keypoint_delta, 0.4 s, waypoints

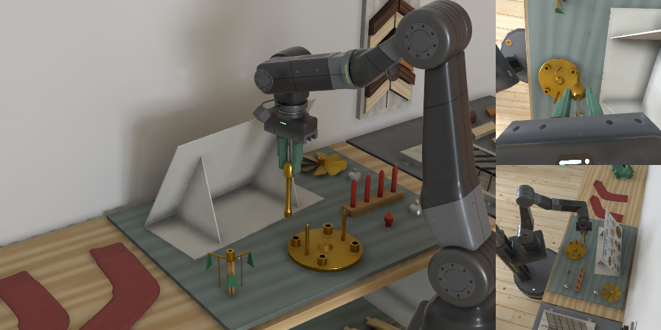R 85 767 1566, -1 100 0, -74 0 67, 25. Camera 1806, 0 44 90, 100 1 0

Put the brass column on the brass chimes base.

R572517483485500521517500479
